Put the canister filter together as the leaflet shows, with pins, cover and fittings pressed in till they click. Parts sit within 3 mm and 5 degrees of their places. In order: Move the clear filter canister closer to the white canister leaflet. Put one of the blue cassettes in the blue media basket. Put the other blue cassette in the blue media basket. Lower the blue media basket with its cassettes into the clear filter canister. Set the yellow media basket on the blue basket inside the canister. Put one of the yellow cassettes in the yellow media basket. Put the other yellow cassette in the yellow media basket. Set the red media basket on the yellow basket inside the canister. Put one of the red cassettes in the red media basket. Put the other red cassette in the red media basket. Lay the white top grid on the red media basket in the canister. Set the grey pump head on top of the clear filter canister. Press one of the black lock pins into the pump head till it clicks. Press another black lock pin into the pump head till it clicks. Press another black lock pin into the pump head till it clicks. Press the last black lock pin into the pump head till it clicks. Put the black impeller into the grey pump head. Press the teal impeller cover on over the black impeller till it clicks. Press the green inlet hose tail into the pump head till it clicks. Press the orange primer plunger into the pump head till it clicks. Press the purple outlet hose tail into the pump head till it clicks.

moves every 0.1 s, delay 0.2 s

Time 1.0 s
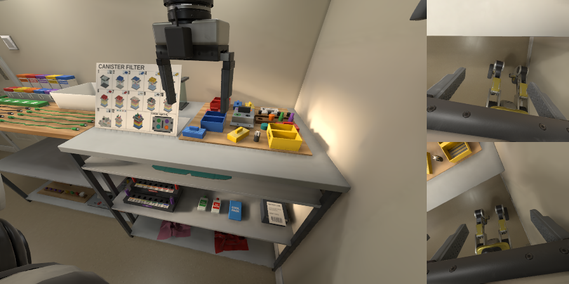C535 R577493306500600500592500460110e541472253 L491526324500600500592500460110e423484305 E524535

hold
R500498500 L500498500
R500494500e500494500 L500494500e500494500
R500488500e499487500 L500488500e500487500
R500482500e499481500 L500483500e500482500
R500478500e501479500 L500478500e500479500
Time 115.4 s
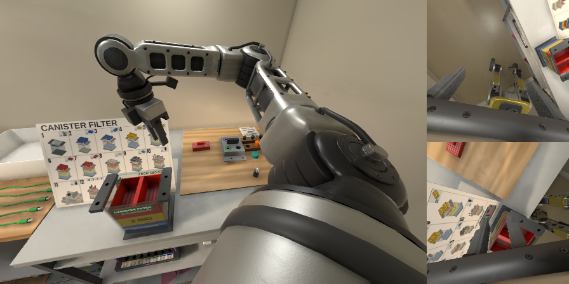C538 R463563338511599510577498436030e526518352 L409524243500600500558500581110e413483172 E446538

R524507543499510502500
R526511548499512502500
R526515551498514502500
R524518551498514503500
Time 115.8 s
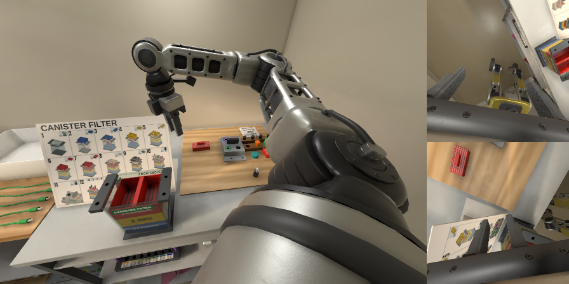C538 R473566356509599506566499425030e539523353 L409524243500600500558500581110e413483172 E446538

R520524550499513503500e515507498
R516529548500513502500e507505499
R511534546500514502500
R507540543500514503500
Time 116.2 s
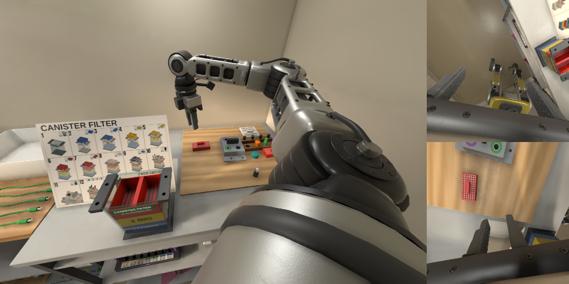C538 R482576378506600502549499413030e546527352 L409524243500600500558500581110e413483172 E446538

R502545538500514503500
R499548533500513503500
R497546526500511503500
R497541518500509502500
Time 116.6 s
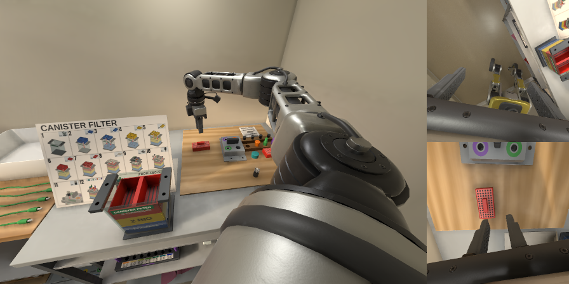C538 R484595396502600500529499404030e541532353 L409524243500600500558500581110e413483172 E446538

R497530509501506502500
R497519503
R498508500
R499502500500500500500
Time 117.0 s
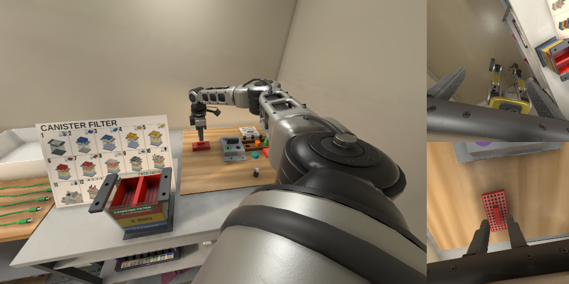C538 R484609401500600500520500402030e536538353 L409524243500600500558500581110e413483172 E446538

R499500500
hold
hold
hold
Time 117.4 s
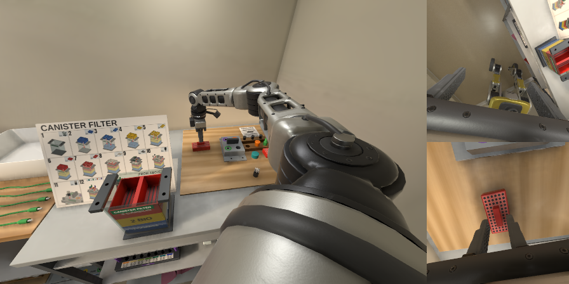C538 R483609401500600500520500402030e535538353 L409524243500600500558500581110e413483172 E446538

R500503500
R500506500500501500500
R500511500
R500514500500501500500
R500511500
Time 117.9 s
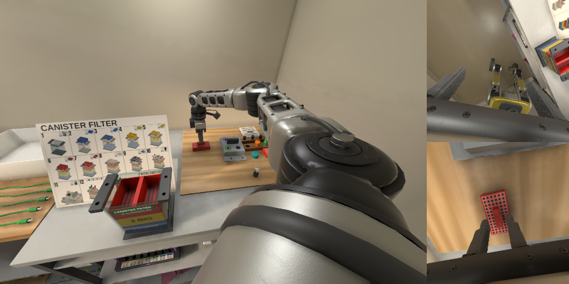C538 R483613401500600500519500402030e535539353 L409524243500600500558500581110e413483172 E446538

R500507500500501500470
R500504500
Re499496500
R500500500
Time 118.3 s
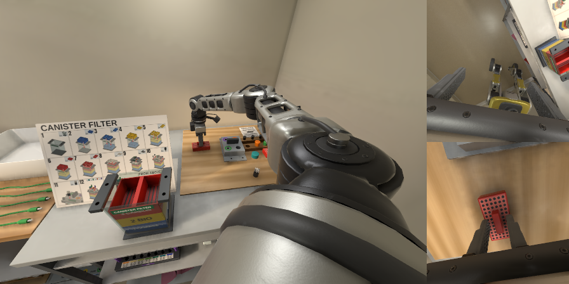C538 R483616401500600500518500402011e534541353 L409524243500600500558500581110e413483172 E446538

R500499500
R500494500
R500486499500499500500
R500473495500496500500
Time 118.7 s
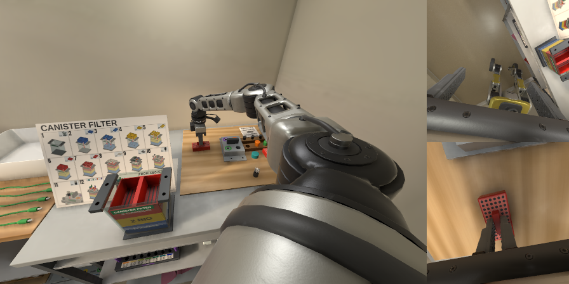C538 R483615401500600500518500402011e534539353 L409524243500600500558500581110e413483172 E446538

R501462488500492500500
R502454478499485500500
R502452470499480500500
R500453464500478500500
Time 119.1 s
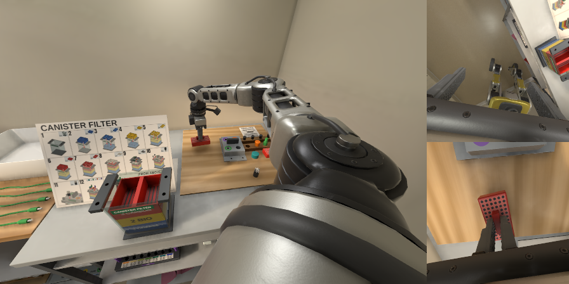C538 R484599395500600500531500405011e541534353 L409524243500600500558500581110e413483172 E446538

R497456460500478500500
R495459457499478499500
R492462454499477499500
R488467452499477500500e501490499
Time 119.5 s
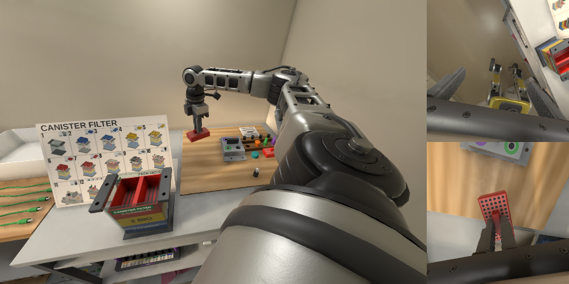C538 R483580378500600501561501420011e550529351 L409524243500600500558500581110e413483172 E446538

R485471450499478500500e492488501
R479476449499478500500e484490503
R474481448499477500500e476489504
R470488449499477499500
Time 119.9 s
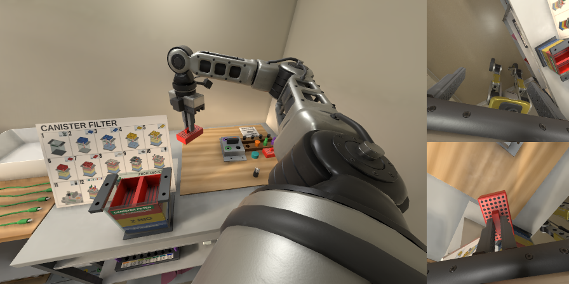C538 R476567357500600501584501445011e547525352 L409524243500600500558500581110e413483172 E446538

R467493451499478499500
R464498452499478500500
R462502454500478501500
R461506455500478501500e450493494
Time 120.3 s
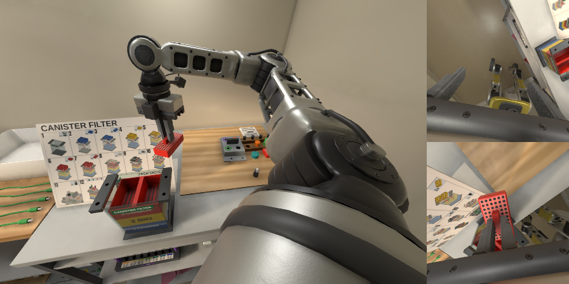C538 R462563335501600500597499477011e531521353 L409525243500600500558500581110e413483172 E446538

R461509458499478500500e451494491
R464512464499482500500
R470514471500487500500
R479512481500492501500
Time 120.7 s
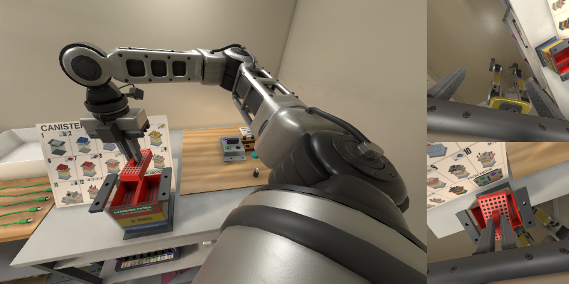C538 R446567316501600500600499509011e509519349 L409525243500600500558500581110e413483172 E446538

R488509490500496501500
R496505496
hold
hold
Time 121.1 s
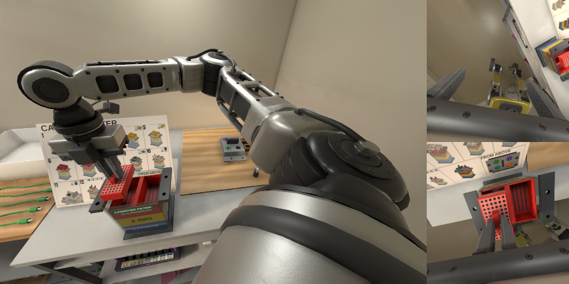C538 R439571311500600500599500517011e502521347 L409525243500600500558500581110e413483172 E446538

hold
R500502501
R500505501
R500509501
R500512500
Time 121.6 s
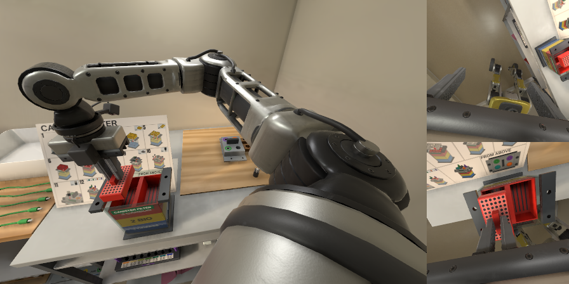C538 R439572311500600500599500517011e502521347 L409525243500600500558500581110e413483172 E446538

R500517500
R500522500
R500528500
R500531500
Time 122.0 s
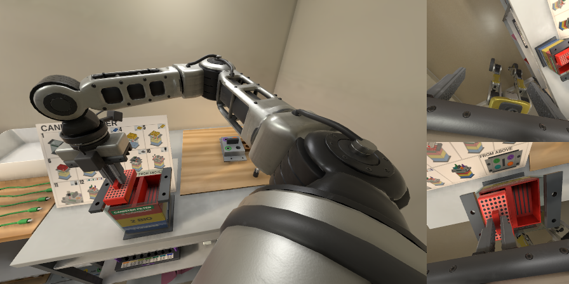C538 R439578311500600500599500517011e502525347 L409525243500600500558500581110e413483172 E446538

R501525500e499509500
R501516500e500503500
R500507500
hold
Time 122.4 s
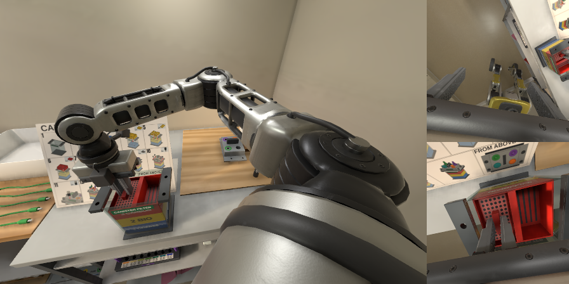C538 R440590311500600500599500517011e501529347 L409524243500600500558500581110e413483172 E446538

R500501500499500500500
hold
R500501500500500500512
hold
hold
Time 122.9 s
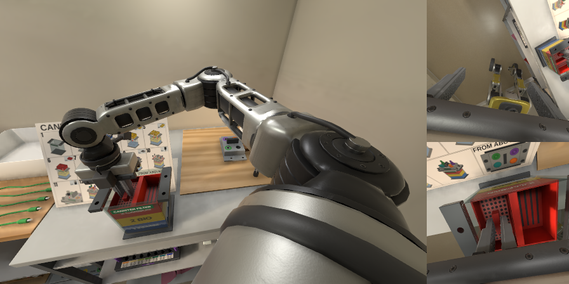C538 R439590311500600500599500517011e501529347 L409524243500600500558500581110e413483172 E446538

hold
R500498500
R500493500
R500486500
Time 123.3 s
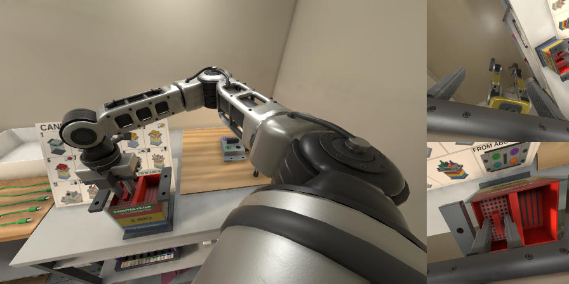C538 R439590311500600500599500517023e501529347 L409524243500600500558500581110e413483172 E446538

R500476500
R502467503500501500500
R511466511500504500500
R523469521500507500507
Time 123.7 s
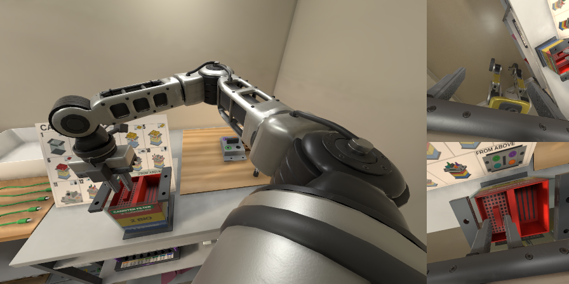C538 R440580311500600500599500516023e502524348 L409524243500600500558500581110e413483172 E446538

R534477530499511500500
R542484535499514500500e552496511
R547491535500516499500e556500508
R548497534500517499500e556503503
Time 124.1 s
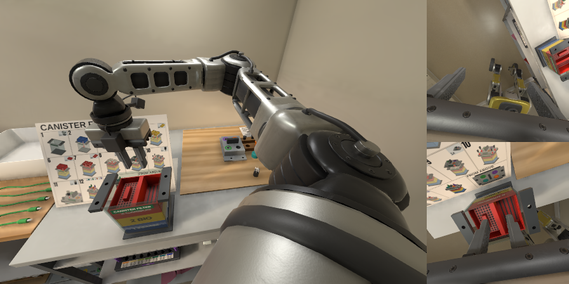C538 R454570324499600499600501500030e520522352 L409524243500600500558500581110e413483172 E446538

R549502533500517499500
R550504532500517500500
R550507531501517500500
R551509530501517499500
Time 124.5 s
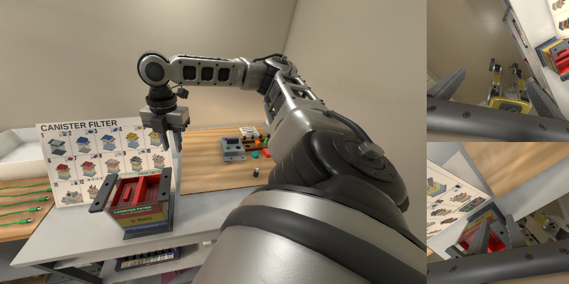C538 R475570338499600499597501474030e546525352 L409524243500600500558500581110e413483172 E446538

R551511529500517499500
R551512528500516499500
R551513527500516499500
R551514527500517500500
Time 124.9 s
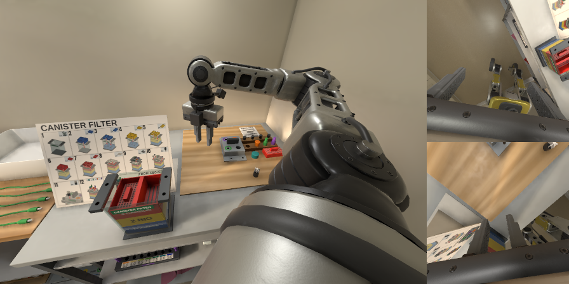C538 R498575351500600499587500450030e569531343 L409524243500600500558500581110e413483172 E446538

R551516526500517500500
R551516526500517499500e529510472
R550517526501517499500e523510475
R550518525501517500500
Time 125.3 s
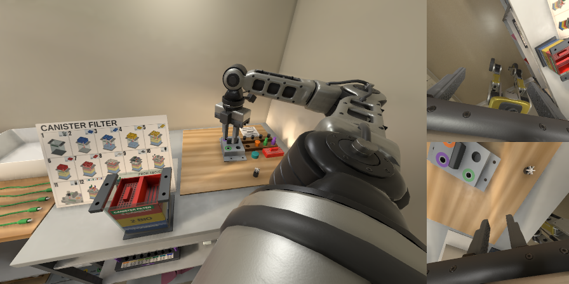C538 R524583365500600499569500427030e585536331 L409525243500600500558500581110e413483172 E446538

R551519524500517500500
R551519524500517500500
R550521524500517499500e508504488
R549522524501516499500e506506490
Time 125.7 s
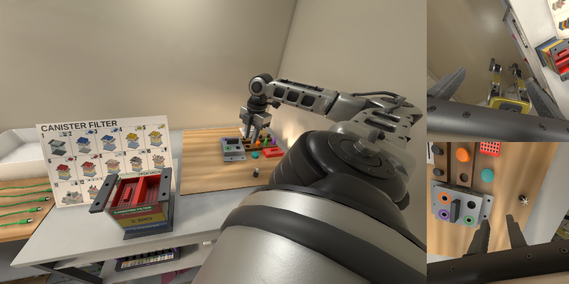C538 R543590374499600499550500413030e592538321 L409525243500600500558500581110e413483172 E446538

R549523523501516500500
R548524522501516500500
R542525519500513499500
R533524516500509500500
